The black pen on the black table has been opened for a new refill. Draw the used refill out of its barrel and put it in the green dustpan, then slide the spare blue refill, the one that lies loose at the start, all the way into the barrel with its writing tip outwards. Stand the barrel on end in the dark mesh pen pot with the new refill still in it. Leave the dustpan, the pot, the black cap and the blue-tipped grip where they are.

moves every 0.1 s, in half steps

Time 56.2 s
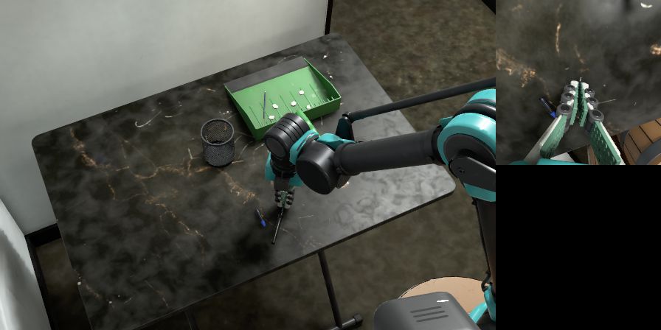C555 R517818448501600502596500474002

hold
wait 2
R500498500500500500514
hold
hold
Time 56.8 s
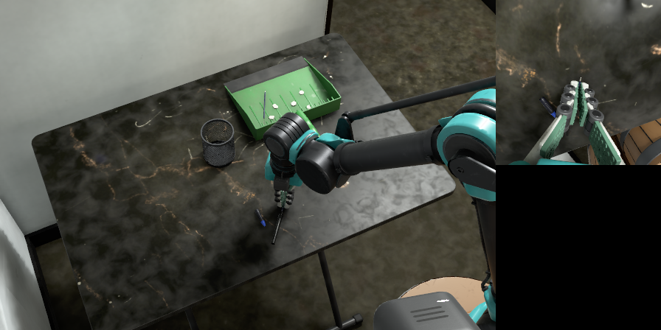C555 R517818448501600501596500474002

hold
hold
hold
R500494496495500503500
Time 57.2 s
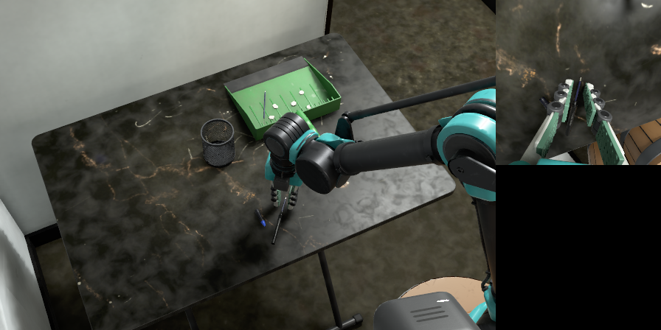C555 R517818448501600501596500474020

R499492489483500506500
R498490481469500508500
R495490476457500512500
R494492474451500514500
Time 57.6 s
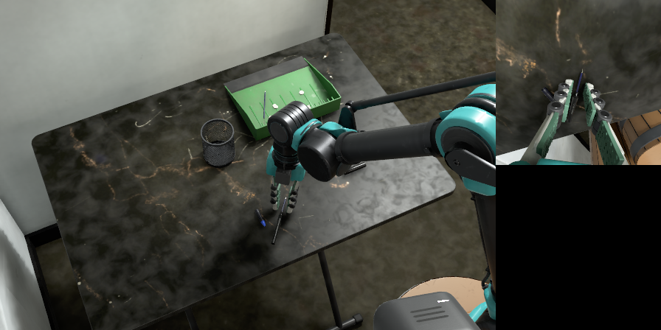C555 R516817444495598481596500474020

R493494472449500513500
R493498470451500512500
R493500472457500512500
R497502479468500511500
